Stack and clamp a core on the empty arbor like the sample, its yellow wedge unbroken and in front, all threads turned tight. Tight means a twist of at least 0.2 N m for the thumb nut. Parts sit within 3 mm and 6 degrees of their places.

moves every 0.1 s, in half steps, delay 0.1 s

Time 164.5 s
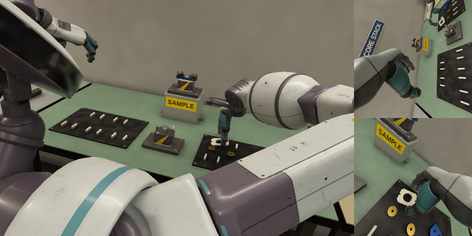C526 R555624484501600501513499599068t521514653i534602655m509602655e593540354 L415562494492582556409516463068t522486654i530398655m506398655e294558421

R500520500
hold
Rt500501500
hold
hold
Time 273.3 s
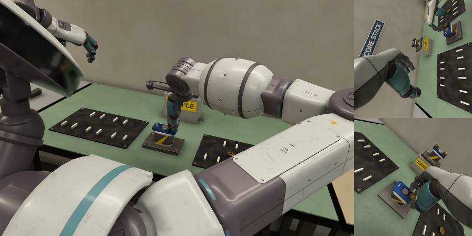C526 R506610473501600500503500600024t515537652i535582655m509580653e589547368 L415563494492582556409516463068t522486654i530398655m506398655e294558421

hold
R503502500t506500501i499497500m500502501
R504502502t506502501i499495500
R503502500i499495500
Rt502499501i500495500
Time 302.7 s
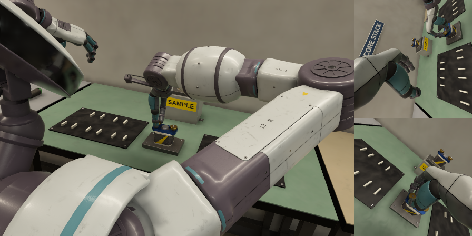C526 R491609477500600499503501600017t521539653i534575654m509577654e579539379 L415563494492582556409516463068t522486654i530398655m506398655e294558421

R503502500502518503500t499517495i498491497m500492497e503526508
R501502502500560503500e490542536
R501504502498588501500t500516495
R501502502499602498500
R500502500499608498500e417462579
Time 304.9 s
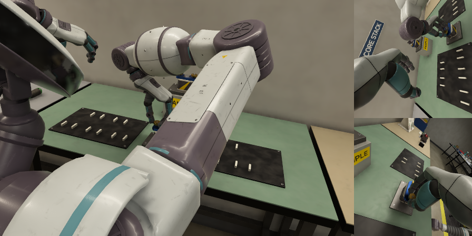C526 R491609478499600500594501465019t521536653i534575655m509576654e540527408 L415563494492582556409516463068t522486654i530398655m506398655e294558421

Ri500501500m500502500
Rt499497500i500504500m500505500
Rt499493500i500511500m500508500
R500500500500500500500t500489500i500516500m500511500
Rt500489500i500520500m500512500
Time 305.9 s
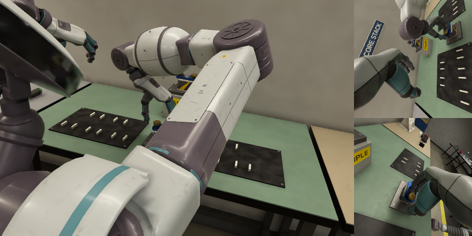C526 R491609478499600500594501466062t521518653i533603653m509597654e540527408 L415563494492582556409516463068t522486654i530398655m506398655e294558421

Ri501501502m499503501
Ri501501502m500500501
R503500500i501501501m500498500e495488497
R503496500i501501501e491480495
R500490500i501501500e490472490
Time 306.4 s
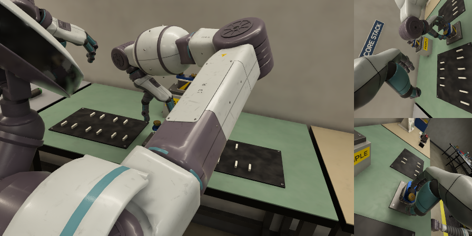C526 R491609477499600500594501466062t521517653i533600655m509599655e539526408 L415563494492582556409516463068t522486654i530398655m506398655e294558421

R500484500501484502500i501500500e494470487
R500488500501446502500i500498500e520474474
R502496499501414502500i500498500e554496465
R502500499501400502500i499498500
R503500500503412495500
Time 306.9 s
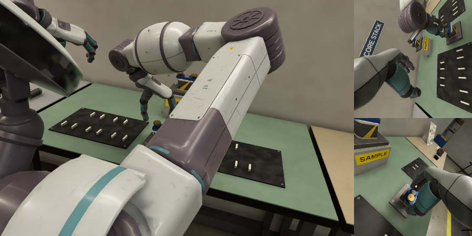C526 R491607477498600499600502508061t521517653i534599655m509598654e543521403 L415563494492582556409516463068t522486654i530398655m506398655e294558421

R503498500508450481500
R500496500512482470500e468472505
R497498502514498466500
R498498504514500469500
R501500502
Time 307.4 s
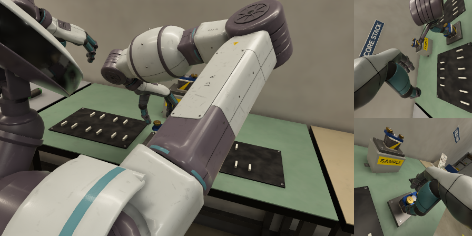C526 R492606478519598508590479538061t521517653i533599655m509598654e544517400 L414563494492582556409516463068t522486654i530398655m506398655e294557421

hold
hold
hold
hold
hold
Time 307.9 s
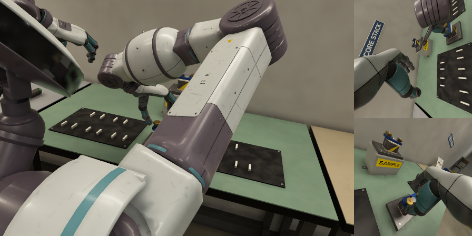C526 R493606478523597510589475538061t521517653i533599655m509598654e541516401 L415563494492582556409516463068t522486654i530398655m506398655e294558421

hold
R515502516499500498500
R526502530
R528504532e503504500
R524502524502500499500t501504500
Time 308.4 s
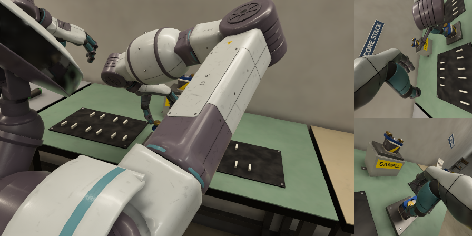C526 R496606482524597509589475538067t520512653i533599655m509598654e541517402 L415562494492582556409516463068t522486654i530398655m506398655e294558421

R526502513t501509500
R531504504t499511500
R531502494t496513500
R525500483t492512500
R515500473t489508499
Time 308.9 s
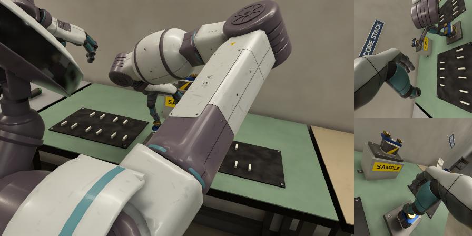C526 R501606484524597510589474537059t531519653i533599655m509598654e543517400 L415563494492582556409516463068t522486654i530398655m506398655e294558421

R504498469t487502499
R493500472t489496500
R484502480t493492500
R477502490t497491501e487494506
R476504499t500490501e482496509
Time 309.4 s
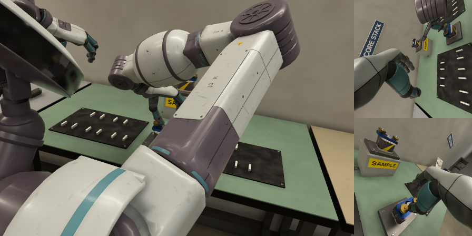C526 R501606478524596510589473538053t515526652i533599655m509598654e546516398 L415562494492582556409516463068t522486654i530398655m506398655e294558421

R477504506t504490501e480500513
R478504515t506489501e480504516
R486504524t509491501e481504515
R497506528t511494501
R508504527t513500501
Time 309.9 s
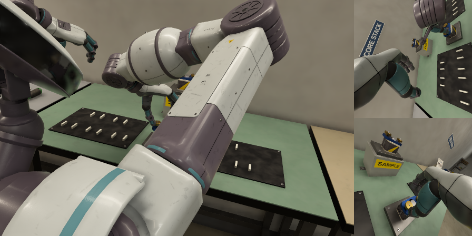C526 R496606481524597510589474539067t514511653i533599655m509598654e542516401 L415562494492582556409516463068t522486654i530398655m506398655e294558421

R517504522t511505501
R523502513t507508500
R525500503t502510500
R525498493t498511500
R523498484t496511500
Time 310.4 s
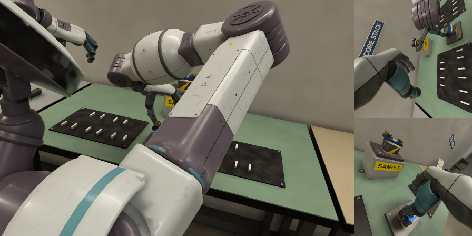C526 R500607484524597510589474538067t531511653i533599655m509598654e543518401 L415563494492582556409516463068t522486654i530398655m506398655e294558421

R517498476t494510500
R508498471t491505500
R496498472t488499500e503488490
R484502477t486494500
R476504486t485490500
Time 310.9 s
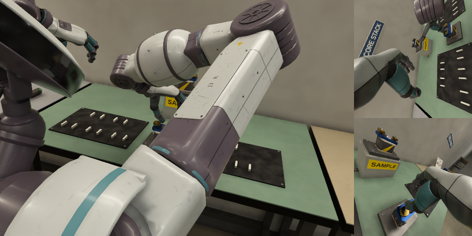C526 R502606479524596511589473537048t528530652i533599655m509598654e546516398 L415562494492582556409516463068t522486654i530398655m506398655e294558421

R472506494t487485501
R474508505t492481501
R478508515t498481501
R486508521t502483501
R497508525t505487501
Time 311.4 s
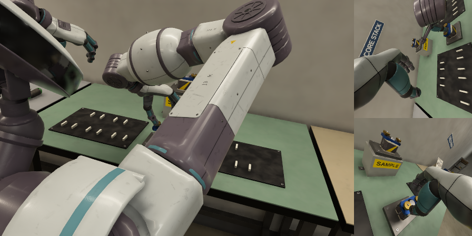C526 R496606480524597510589474538060t510518652i533599655m509598654e543516400 L415562494492582556409516463068t522486654i530398655m506398655e294558421

R507506525t508494501
R516502520t510501501e498500501
R521500511t510507501
R525500503t508511501
R528500496t504515501
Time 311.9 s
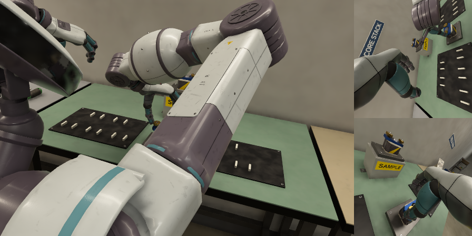C526 R498606484524597510589474538076t523502653i533599655m509598654e542517401 L414562494492582556409516463068t522486654i530398655m506398655e293557421

R526500487t499518501
R520500477t495519500
R510500471t492518500
R499500470t488510499
R490498472t483504500e498490494
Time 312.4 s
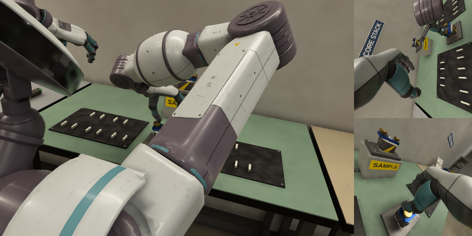C526 R502607481524596510589474536052t538526653i533599655m509598654e545517399 L415563495492582556409516463068t522486654i530398655m506398655e294558421

R479498481t484495500e490492500
R474504493t484490500e483498508
R474506505t487486500
R476506514t492481501
R486504521t498482501
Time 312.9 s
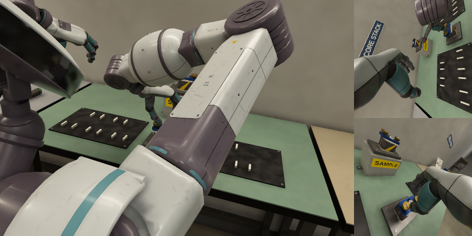C526 R498606479525596510589473538049t511529651i533599655m509598654e543516399 L415563494492582556409516463068t522486654i530398655m506398655e294558421

R496506524t506483502
R506508523t509486502
R513510520t513490502
R520512515t512494502
R526514507t515499502e508502497
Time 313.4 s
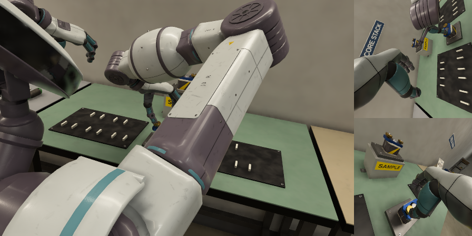C526 R498605483523597509589475539068t510510651i533599655m509598654e542517401 L415562493492582557409516463068t522486654i530398655m506398655e294558421

R527514499t516503502e509498493
R525514490t516508502
R519516485t514513502
R512516483t510517501
R502518483t506520501
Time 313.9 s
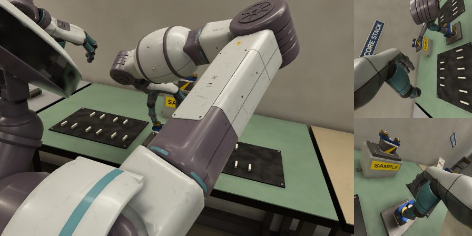C526 R501604481522597509589476539075t526504653i533599655m509598654e546516398 L414562493492582557409516463068t522486654i530398655m506398655e294558421

R496518485t502521500
R489518493t500520500
R487518500t498517499
R485518507t496515499e471500521
R483516514t494512499e471500521
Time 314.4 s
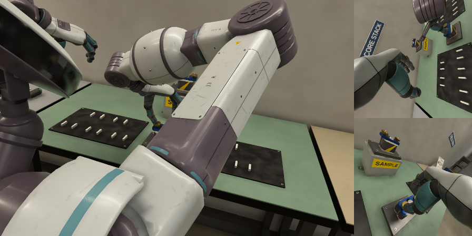C526 R497605478522597510589476538058t529520654i533599655m509598654e545516398 L415562494492582557409516463068t522486654i530398655m506398655e294558421

R477514510t495508499e467504523
R474512505t497505499e469500519
R481508502t499500500e476500514
R491506502t501494501
Rt501492501
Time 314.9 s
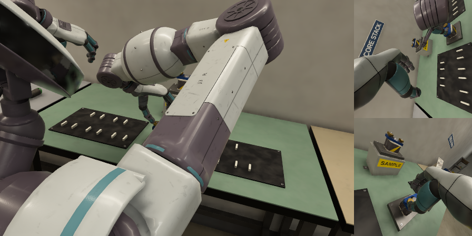C526 R492607479524597510589474538049t521529652i533599655m509598654e539516402 L415563494492582556409516463068t522486654i530398655m506398655e294558421

Rt501492500
Rt500492500
hold
hold
hold
R513500500
